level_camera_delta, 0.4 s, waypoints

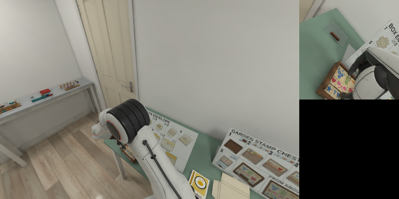R -163 765 494, 20 97 -14, 65 -2 76, 36, tips 21 27 177, 21 106 178, 9 62 106, -14 57 94, -30 55 85. Base. Camera 845, 0 57 82, 100 0 0

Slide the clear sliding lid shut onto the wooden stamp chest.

R494498645506484491504t500497500i499503500m500500500r500500500l500500500 B500500500
